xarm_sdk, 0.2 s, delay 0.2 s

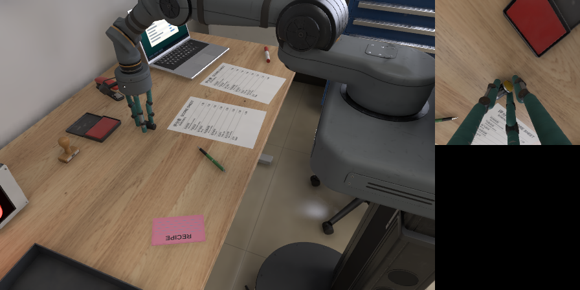R 686 -98 24, -5 0 -100, 100 0 -5, 34. Camera 168 574 669, 27 -69 -67, -93 -37 1
arm.set_servo_cartesian([685.9, -98.4, 24.2, -177.4, 0.0, 90.2])
arm.set_gripper_position(227)

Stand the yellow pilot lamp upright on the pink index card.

arm.set_servo_cartesian([665.8, -74.1, 60.4, -183.8, 0.1, 88.4])
arm.set_gripper_position(207)
